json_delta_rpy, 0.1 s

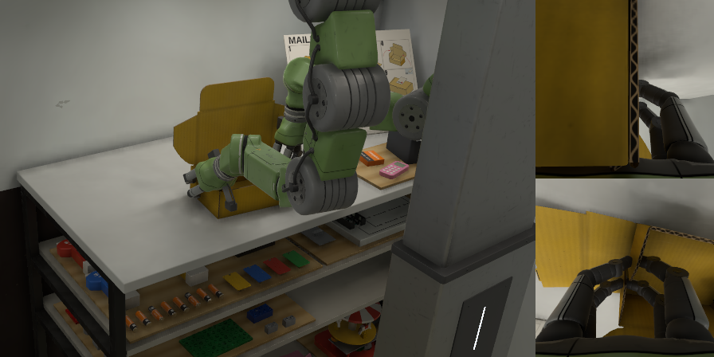R 466 -103 37, 2 1 -100, -11 99 1, 0, tips 18 5 141, 18 18 145, -18 6 141, -18 -8 141. L 526 121 35, 75 -7 -66, 9 100 0, 7, tips 19 7 145, 18 -15 144, -18 -14 145, -18 7 145. Base. Camera -706 965 826, 68 -58 -45, -62 -78 8

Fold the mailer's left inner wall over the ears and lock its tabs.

{"left": {"position": {"x": -0.2, "y": 0.4, "z": -1.9}, "grip": 0.00}}
